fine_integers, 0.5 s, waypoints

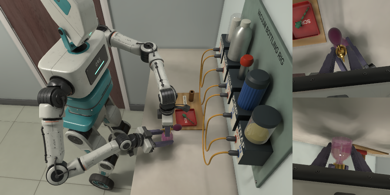R 504 -97 30, 67 57 -48, -65 76 -1, 60. L 503 -99 91, 0 0 -100, 25 -97 0, 34. Base. Camera 641 -683 1012, -25 62 -74, 95 29 -8
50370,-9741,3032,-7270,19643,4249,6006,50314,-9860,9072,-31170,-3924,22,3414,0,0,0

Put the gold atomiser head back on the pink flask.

50384,-9721,3036,-7262,19637,4309,4554,50285,-9844,8988,-31210,-3595,22,5014,-15,3,2
